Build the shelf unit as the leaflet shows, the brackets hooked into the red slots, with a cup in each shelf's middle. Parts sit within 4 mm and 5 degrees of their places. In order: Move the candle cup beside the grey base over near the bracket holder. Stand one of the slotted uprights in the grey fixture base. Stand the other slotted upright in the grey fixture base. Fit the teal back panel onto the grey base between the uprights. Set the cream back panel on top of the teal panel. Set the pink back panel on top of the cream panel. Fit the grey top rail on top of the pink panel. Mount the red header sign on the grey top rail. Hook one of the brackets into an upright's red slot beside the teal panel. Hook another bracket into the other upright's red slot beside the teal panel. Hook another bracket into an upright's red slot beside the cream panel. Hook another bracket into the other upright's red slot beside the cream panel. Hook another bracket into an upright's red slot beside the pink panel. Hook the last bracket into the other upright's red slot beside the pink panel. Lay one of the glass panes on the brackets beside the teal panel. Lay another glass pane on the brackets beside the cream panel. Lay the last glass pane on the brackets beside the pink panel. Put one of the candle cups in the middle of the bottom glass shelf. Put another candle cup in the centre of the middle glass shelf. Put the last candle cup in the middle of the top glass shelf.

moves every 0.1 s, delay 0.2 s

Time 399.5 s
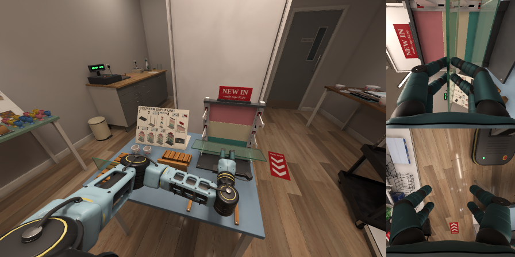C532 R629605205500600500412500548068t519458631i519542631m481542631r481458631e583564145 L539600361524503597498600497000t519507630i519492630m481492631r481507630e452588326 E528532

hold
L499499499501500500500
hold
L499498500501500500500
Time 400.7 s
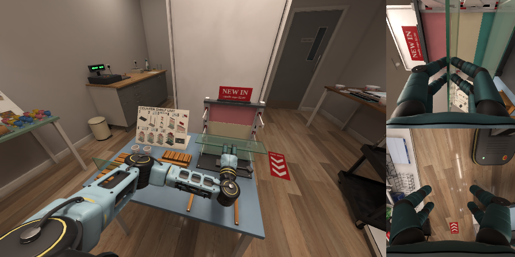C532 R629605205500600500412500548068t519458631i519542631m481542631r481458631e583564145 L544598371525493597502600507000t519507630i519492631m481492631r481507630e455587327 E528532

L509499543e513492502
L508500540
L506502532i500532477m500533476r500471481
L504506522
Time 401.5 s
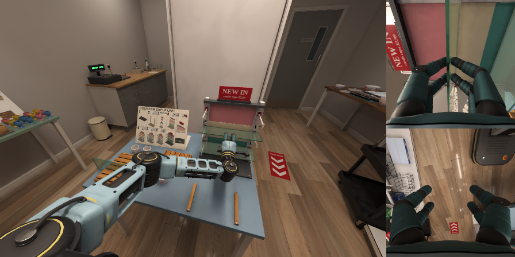C532 R629605205500600500412500548068t519458631i519542631m481542631r481458631e582564145 L549600393525493597502600507000t519507630i519492631m481492631r481507630e462585327 E528532

L499509499
L498509499
L498507499
hold
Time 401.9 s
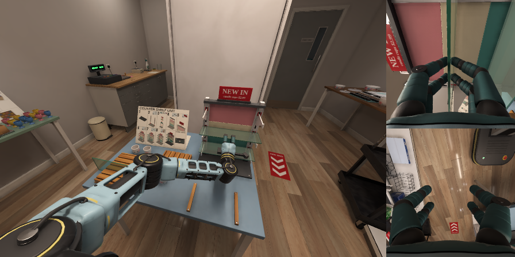C532 R629605205500600500412500548068t519458631i519542631m481542631r481458631e582564145 L550603393525492597502600507000t519507630i519492631m481492631r481507630e463586326 E528532

hold
hold
L499500499499500500500t500487494i500525484m500526483r500477486
Lt500496498i500509495m500509495r500492496
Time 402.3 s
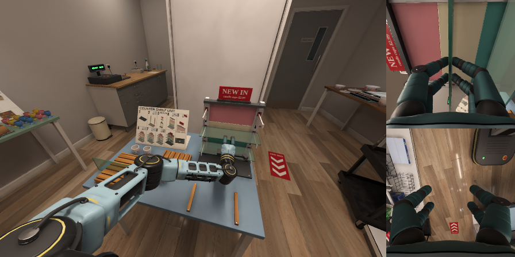C532 R629605205500600500412500548068t519458631i519542631m481542631r481458631e583564145 L550605393525492596502600508000t519507630i519492630m481493631r481507630e464587326 E528532

Lt500501500i500499500m500499500r500501500
Lt500503500i500497500m500497500r500503500
Lt500505500i500495500m500496500r500505500
Lt500510500i500491500m500491500r500510500
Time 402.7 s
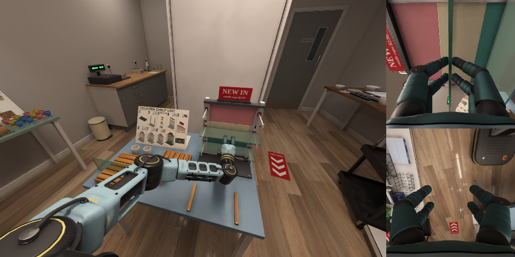C532 R629605205500600500412500548068t519458631i519542631m481542631r481458631e583564145 L550605393525493597502600507002t519509630i519490631m481491631r481509631e464587326 E528532

Lt500508501m500491500
Lm500494500r500506500
L498499499i500498500
L496500492
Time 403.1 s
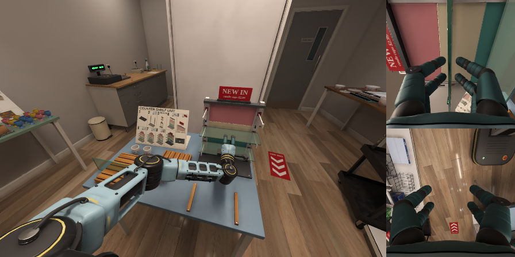C532 R629605205500600500412500548068t519458631i519542631m481542631r481458631e583564145 L550605393525493597502600507018t519517631i519483631m481483631r481517631e464587326 E528532

L494501484
L492502473
L489502466499500500500t500496500i500504500m500504500r500496500e487503501
L481504465495498502500e482501502
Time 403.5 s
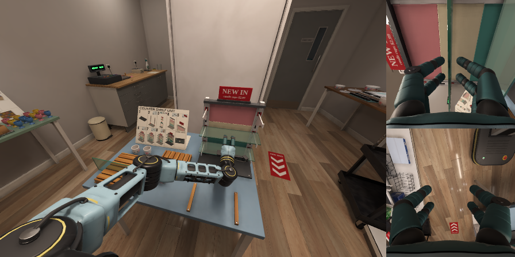C532 R629605205500600500412500548068t519458631i519542631m481542631r481458631e583564145 L549605390525493597502600506020t519518631i519482631m481481631r481518631e462588326 E528532

L473506469490495505500t500499500i500501500m500502500r500499500
L463507479485494508500t500496498i500507498m500507498r500494498
L455506489482493509500t500499500i500501500m500501500r500501500
L447505497480494510500t500496499i500506498m500506498r500494499
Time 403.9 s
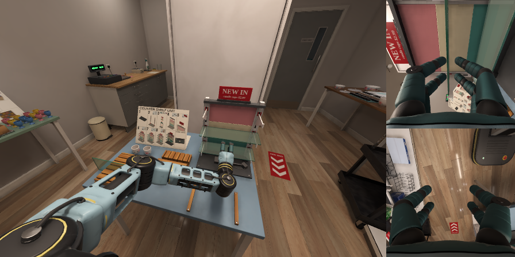C532 R629605205500600500412500548068t519458631i519542631m481542631r481458631e583564145 L542607380523501597498600500015t519515631i519484631m481484631r481516631e457588326 E528532

L441503502479494510500t500493498i500510496m500510496r500490497e453483502
L436503505478495510500t500492497i500512495m500512495r500488495e448478500
L432503507478496510500t500503501i500496502m500496502r500503502e445476496
L430503509478497509500r500507503e443475491
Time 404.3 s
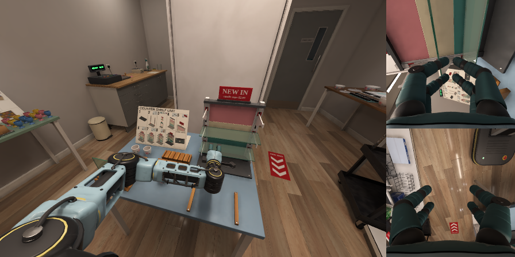C532 R629605205500600500412500548068t519458631i519542631m481542631r481458631e583564145 L526610378515524596488597477001t519510629i519492628m481492628r481509629e443586327 E528532

L429503510479498508500e444474486
L429502510479498507500
L429503510479498506500
L429503510479499506500
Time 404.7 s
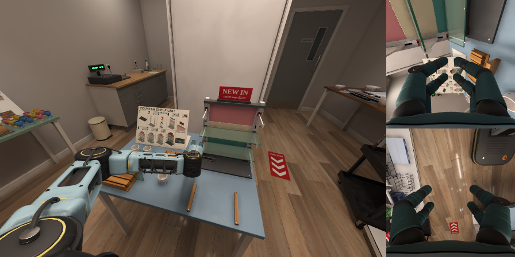C532 R629605205500600500412500548068t519458631i519542631m481542631r481458631e583564145 L503612381509548587479587455010t519514631i519487631m481487631r481513631e425578325 E528532

L429503510480499505500
L430503510480500504500
L430504510480500503500
L430505509480500503500
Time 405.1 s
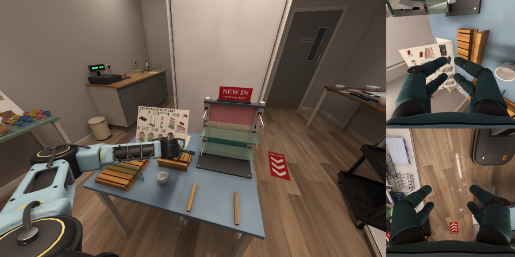C532 R629605205500600500412500548068t519458631i519542631m481542631r481458631e583564145 L480614385504567574474572436012t519514631i519486631m481486631r481514631e409569317 E528532

L430505509480500503500
L430506507480500502500
L431507507480499502500
L431508505480499501500
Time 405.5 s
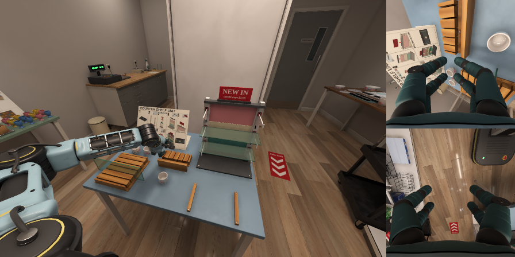C532 R629605205500600500412500548068t519458631i519542631m481542631r481458631e583564145 L457616388502582557471555421012t519514631i519486631m481486631r481514631e399563309 E528532

L431509504479499501500
L431510502479499501500
L431511500480499500500
L432513497481499500500
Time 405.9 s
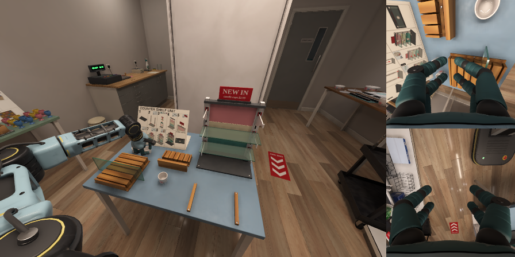C532 R629605205500600500412500548068t519458631i519542631m481542631r481458631e583564145 L434619390500593536471534411012t519514631i519486631m481486631r481514631e396561304 E528532

L432516494481498500500
L433518490483498500500
L436519487485498500500
L445518486489498500500
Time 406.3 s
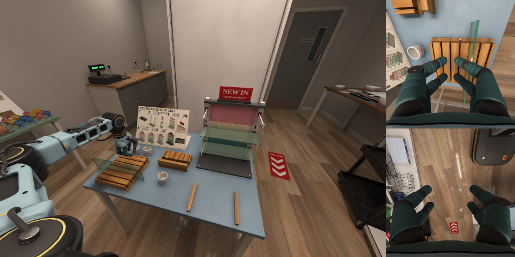C532 R629605205500600500412500548068t519458631i519542631m481542631r481458631e583564145 L412624389500599514473514405012t519514631i519486631m481486631r481514631e397562306 E528532

L456515487492499501500
L473510491
L486504495
hold
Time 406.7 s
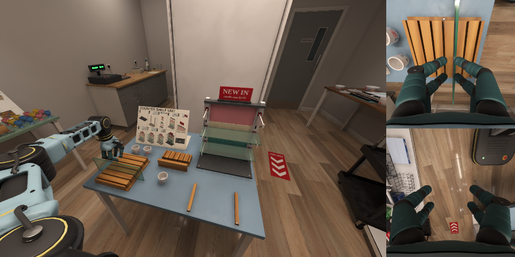C532 R629605205500600500412500548068t519458631i519542631m481542631r481458631e584564145 L394630385501600501474502403012t519514631i519486631m481486631r481514631e399564308 E528532

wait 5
L501499499
hold
hold
L500499499
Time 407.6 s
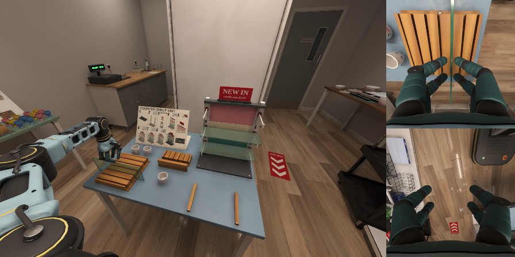C532 R629605205500600500412500548068t519458631i519542631m481542631r481458631e583564145 L392630384500600501474501403012t519514631i519486631m481486631r481514631e399564308 E528532

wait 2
L501505498
L501511498499499500500
L501519498
L501523498
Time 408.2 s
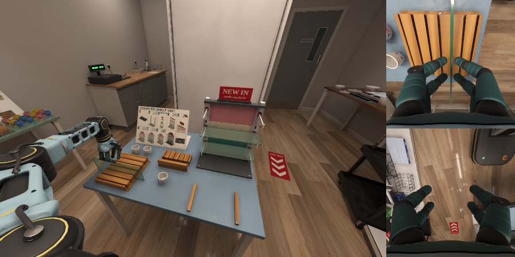C532 R629605205500600500412500548068t519458631i519542631m481542631r481458631e583564145 L392631384500600501474501403012t519514631i519486631m481486631r481514631e399564308 E528532

L501523499
L500519499
L500511499
hold
